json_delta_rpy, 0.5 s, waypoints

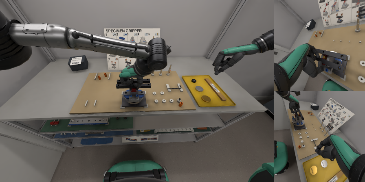R 475 -398 203, -24 24 -94, 71 70 0, 0, tips 10 47 123, 22 47 123, 6 44 67, -10 41 60, -22 41 54. L 460 -4 149, 1 0 -100, -69 -72 -1, 5, tips 18 -33 106, 18 -61 108, 6 -44 74, -10 -40 66, -21 -39 60. Base. Head -3 40. Camera 146 -4 458, 67 -4 -74, -5 -100 1

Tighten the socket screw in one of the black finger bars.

{"right": {"position": {"x": 0.0, "y": -0.2, "z": 0.5}, "rotation": {"roll": 0.1, "pitch": 0.0, "yaw": 0.0}, "thumb": {"thumb_x": 0.9, "thumb_y": -1.2, "thumb_z": 0.1}, "index": {"index_x": 0.5, "index_y": 1.5, "index_z": 0.1}, "middle": {"middle_x": 0.0, "middle_y": -0.1, "middle_z": -0.5}, "ring": {"ring_x": -0.1, "ring_y": -0.1, "ring_z": 0.0}, "little": {"little_x": 0.5, "little_y": 0.1, "little_z": -0.2}}, "left": {"position": {"x": -0.8, "y": 0.9, "z": 0.8}, "rotation": {"roll": 0.6, "pitch": 0.0, "yaw": 13.0}, "grip": 0.00, "thumb": {"thumb_x": 0.0, "thumb_y": -2.8, "thumb_z": -1.3}, "index": {"index_x": 1.3, "index_y": 8.8, "index_z": -1.2}, "middle": {"middle_x": 0.0, "middle_y": -0.1, "middle_z": 0.2}, "ring": {"ring_x": -0.1, "ring_y": 0.1, "ring_z": -0.3}, "little": {"little_x": 0.2, "little_y": -0.1, "little_z": 0.0}}, "base": {"forward": -0.2, "left": 0.0, "turn_left": 0.0}}
